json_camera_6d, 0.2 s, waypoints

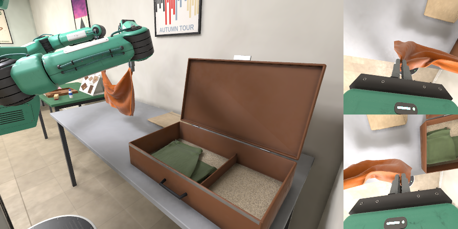R -219 -248 1014, 1 94 34, 71 24 -66, 6. L -457 -330 1235, 1 94 35, 71 24 -66, 6. Base. Camera 1345, -1 -94 -35
{"right": {"position": [-0.219, -0.248, 1.014], "rotation": [0.705, -0.247, 0.665, 0.709, 0.235, -0.664], "gripper": 0.006}, "left": {"position": [-0.457, -0.330, 1.235], "rotation": [0.706, -0.252, 0.662, 0.709, 0.238, -0.664], "gripper": 0.006}, "base": [0.000, 0.000, 0.000]}

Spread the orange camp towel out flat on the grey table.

{"right": {"position": [-0.219, -0.248, 1.014], "rotation": [0.705, -0.247, 0.665, 0.710, 0.235, -0.664], "gripper": 0.007}, "left": {"position": [-0.457, -0.330, 1.235], "rotation": [0.699, -0.256, 0.668, 0.716, 0.239, -0.656], "gripper": 0.007}, "base": [0.000, 0.000, 0.000]}
